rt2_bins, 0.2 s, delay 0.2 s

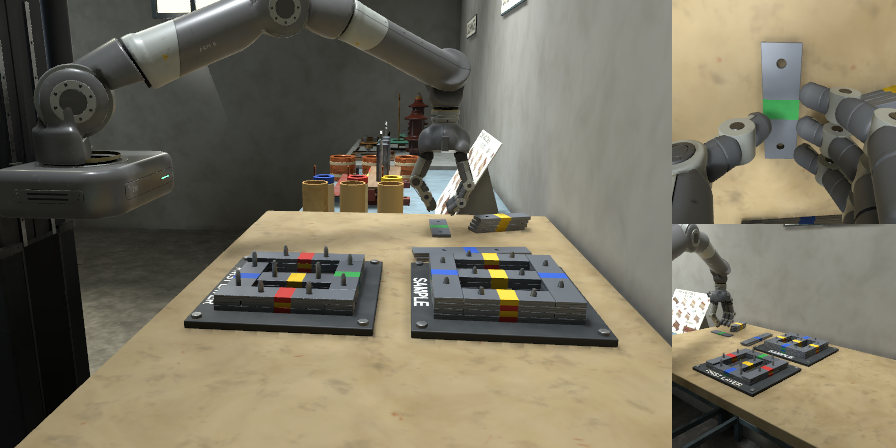R 698 351 63, 0 0 -100, 100 0 0, 21, tips 0 -23 175, 30 21 178, 0 21 178, -30 21 178. Base. Camera 633 -977 334, -13 96 -24, 99 13 -1

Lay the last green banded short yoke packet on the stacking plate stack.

0 128 128 128 128 128 128 219 128 128 128 128 128 128 128 128 128 128 128 128 128 128 128
